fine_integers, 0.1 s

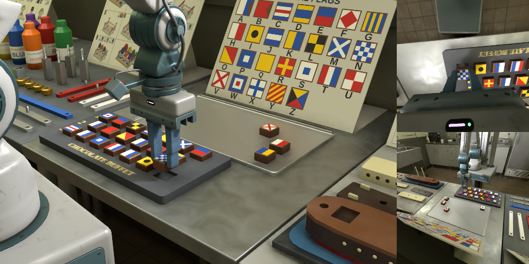R 378 40 56, 0 0 -100, -10 100 0, 29. Camera -62 -542 423, 61 68 -41, 74 -67 -2
37789,3967,5599,-1536,31367,12,2866

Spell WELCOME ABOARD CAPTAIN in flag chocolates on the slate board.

37780,3976,4691,-1668,31274,-7,0
